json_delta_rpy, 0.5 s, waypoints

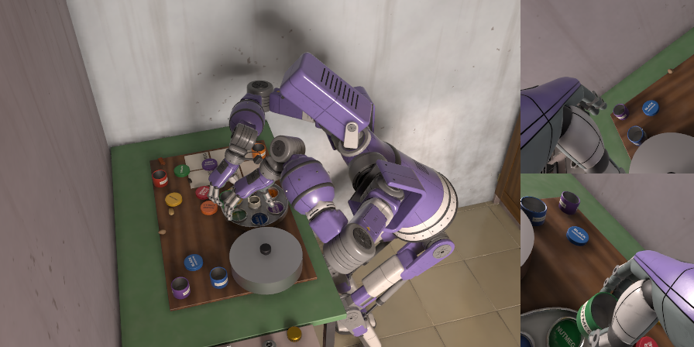R 499 -78 109, -8 -2 -100, 94 34 -8, 45, tips 15 14 124, 24 74 125, 7 75 126, -10 43 56. L 452 168 296, 0 0 -100, -100 0 0, 96, tips 15 12 123, 21 -106 124, 4 -106 125, -13 -107 122. Base. Camera 572 1262 1396, -10 -74 -67, -98 18 -5

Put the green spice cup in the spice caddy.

{"right": {"position": {"x": -27.2, "y": 4.3, "z": -0.7}, "rotation": {"roll": -0.6, "pitch": 1.3, "yaw": 0.0}, "grip": 0.32, "thumb": {"thumb_x": 1.0, "thumb_y": 19.8, "thumb_z": -3.4}, "index": {"index_x": -1.3, "index_y": -8.9, "index_z": -1.6}, "middle": {"middle_x": -0.3, "middle_y": -10.7, "middle_z": -3.3}, "ring": {"ring_x": 0.0, "ring_y": 0.3, "ring_z": -0.4}}, "left": {"position": {"x": 0.2, "y": 0.0, "z": -0.5}}, "base": {"forward": -0.1, "left": -0.1, "turn_left": 0.0}}
